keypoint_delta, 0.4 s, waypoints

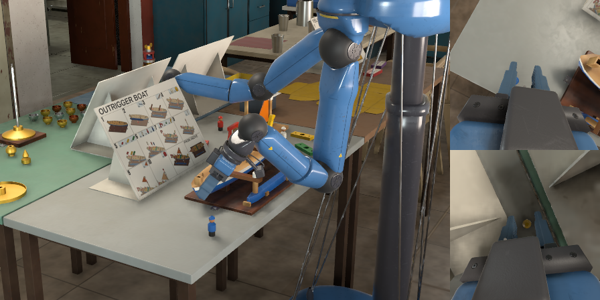R -265 857 2429, -36 87 -35, -70 0 72, 35. L -56 778 1794, -56 82 10, 19 1 98, 30. Base. Camera 901, 0 35 94, 100 0 0

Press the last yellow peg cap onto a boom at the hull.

R500525501499499500499499500 L500500500 B500500500
